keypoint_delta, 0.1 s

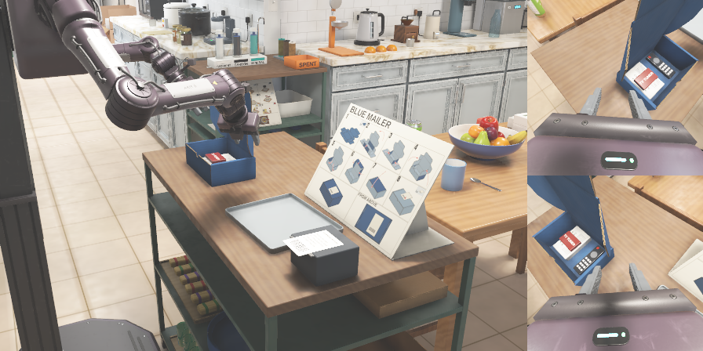R -52 523 1561, 20 74 64, 96 0 -29, 50. L -219 524 1900, 63 74 -23, -35 1 -94, 50. Base. Camera 1545, 0 38 93, 100 1 0

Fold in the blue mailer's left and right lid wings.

R544501505500500499500501499 L531500532499501500499501500 B500500500
